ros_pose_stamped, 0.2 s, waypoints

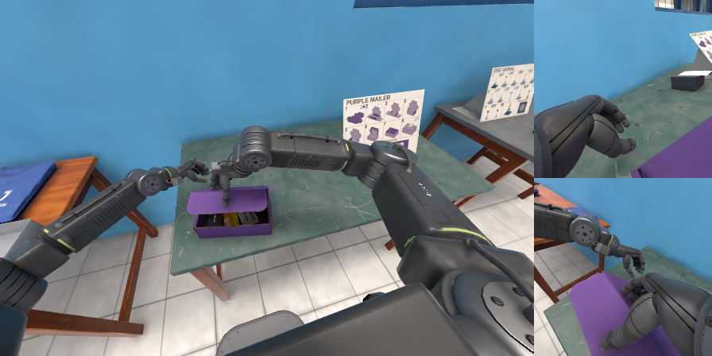R 456 23 975, -29 34 -89, 93 32 -18, 71, tips 13 -2 105, 18 81 105, 3 81 105, -11 82 102, -23 80 90. L 623 75 894, 6 -55 -83, -91 32 -27, 18, tips 13 -24 105, 18 -55 105, 3 -54 105, -11 -55 102, -23 -56 92. Base. Camera 131 -21 1375, 65 -19 -74, -27 -96 0
right_pose: {position: {x: 0.4559, y: 0.0232, z: 0.9752}, orientation: {x: -0.582, y: -0.780, z: -0.053, w: 0.224}}
right_gripper: {position: 0.0708}
right_thumb: {thumb_x: 0.0127, thumb_y: -0.0022, thumb_z: 0.1050}
right_index: {index_x: 0.0175, index_y: 0.0812, index_z: 0.1051}
right_middle: {middle_x: 0.0030, middle_y: 0.0811, middle_z: 0.1053}
right_ring: {ring_x: -0.0108, ring_y: 0.0815, ring_z: 0.1025}
right_little: {little_x: -0.0227, little_y: 0.0800, little_z: 0.0898}
left_pose: {position: {x: 0.6230, y: 0.0753, z: 0.8937}, orientation: {x: 0.525, y: -0.800, z: 0.259, w: 0.134}}
left_gripper: {position: 0.0181}
left_thumb: {thumb_x: 0.0128, thumb_y: -0.0239, thumb_z: 0.1048}
left_index: {index_x: 0.0180, index_y: -0.0548, index_z: 0.1054}
left_middle: {middle_x: 0.0032, middle_y: -0.0544, middle_z: 0.1054}
left_ring: {ring_x: -0.0108, ring_y: -0.0550, ring_z: 0.1022}
left_little: {little_x: -0.0228, little_y: -0.0565, little_z: 0.0918}
base: {forward: 0.0000, left: 0.0000, turn_left: 0.000}

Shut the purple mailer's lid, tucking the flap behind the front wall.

right_pose: {position: {x: 0.4558, y: 0.0232, z: 0.9750}, orientation: {x: -0.582, y: -0.780, z: -0.052, w: 0.224}}
right_thumb: {thumb_x: 0.0128, thumb_y: -0.0025, thumb_z: 0.1049}
right_index: {index_x: 0.0175, index_y: 0.0808, index_z: 0.1052}
right_middle: {middle_x: 0.0029, middle_y: 0.0810, middle_z: 0.1053}
right_ring: {ring_x: -0.0108, ring_y: 0.0817, ring_z: 0.1024}
right_little: {little_x: -0.0232, little_y: 0.0809, little_z: 0.0894}
left_pose: {position: {x: 0.6293, y: 0.0531, z: 0.8818}, orientation: {x: 0.446, y: -0.861, z: 0.204, w: 0.134}}
left_gripper: {position: 0.0178}
left_thumb: {thumb_x: 0.0127, thumb_y: -0.0240, thumb_z: 0.1048}
left_index: {index_x: 0.0179, index_y: -0.0549, index_z: 0.1056}
left_middle: {middle_x: 0.0037, middle_y: -0.0552, middle_z: 0.1046}
left_ring: {ring_x: -0.0104, ring_y: -0.0552, ring_z: 0.1017}
base: {forward: 0.0001, left: 0.0000, turn_left: 0.000}
